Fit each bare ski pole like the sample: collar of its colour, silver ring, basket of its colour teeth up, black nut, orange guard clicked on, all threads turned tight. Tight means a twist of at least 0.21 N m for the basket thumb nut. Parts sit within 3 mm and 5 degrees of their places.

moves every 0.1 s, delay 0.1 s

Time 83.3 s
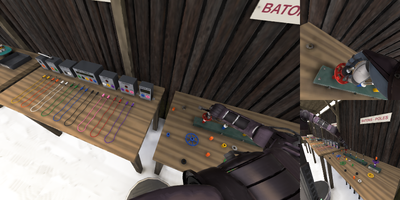C551 R595663352499600501563500578019t505523603i520554605m506555605r492536547l481535543e598585276

R499499500500511500500
R499499499500499500500t520529488
hold
hold
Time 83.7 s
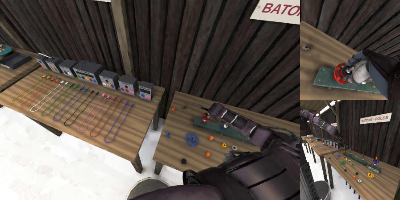C551 R595663352499600501565500576019t507523604i520554605m506555605r492536547l481535543e597587277

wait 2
R498499500t515523492i498489496m499489496
R498497500t506508499i499496499m500496499
R498491500t500499500i500501500m500501500
R498483500t500497500i500503500m500503500
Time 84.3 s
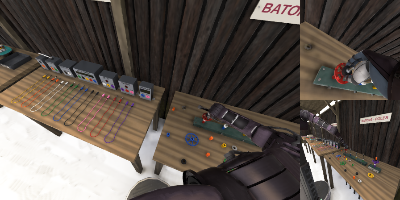C551 R595663352499600501565500576020t507522604i520555605m506555605r492536547l481535543e597586277

R498473500500500499500t500495500i500505500m500505500
R499469498t503491500i500509500m500509500r500498502l501498502
R499470499t504493500r500498503l500499502
R500473500t505496500r500498506l500498505
